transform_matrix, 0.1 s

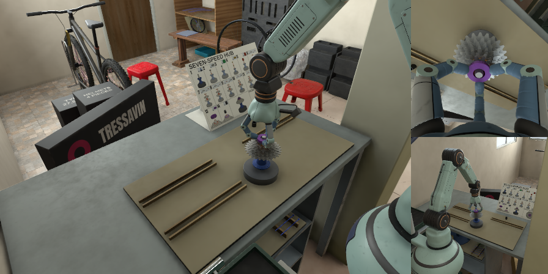R 437 7 974, 1 -3 -100, -2 100 -3, 34, tips 0 -28 132, 23 14 132, -17 10 132. Base. Camera -4 570 1490, 65 -50 -58, -63 -77 -4
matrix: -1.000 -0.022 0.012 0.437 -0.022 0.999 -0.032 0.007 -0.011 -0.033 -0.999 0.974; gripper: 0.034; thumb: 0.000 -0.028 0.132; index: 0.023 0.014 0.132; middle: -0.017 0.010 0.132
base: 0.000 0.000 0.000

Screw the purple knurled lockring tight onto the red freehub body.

matrix: -0.952 0.305 0.001 0.437 0.305 0.952 -0.034 0.004 -0.011 -0.033 -0.999 0.973; gripper: 0.020; thumb: 0.000 -0.014 0.124; index: 0.003 0.001 0.119; middle: 0.002 0.003 0.118
